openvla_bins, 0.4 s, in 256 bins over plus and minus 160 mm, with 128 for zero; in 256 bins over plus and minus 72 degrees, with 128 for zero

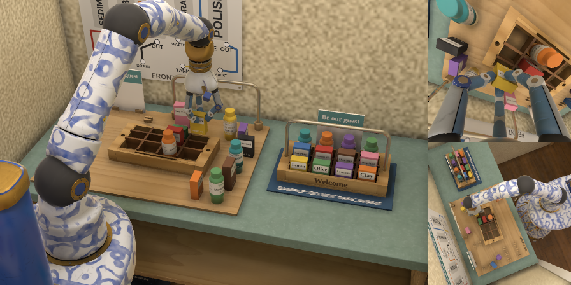R -34 -73 1751, 1 81 59, -95 -17 26, 20, tips 0 -17 146, 16 9 146, -16 9 147. Base. Camera 1091, -3 -81 -58

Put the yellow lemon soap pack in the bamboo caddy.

129 157 149 128 128 128 8 128 128 128 128 128 128 128 128 128 128 128 128
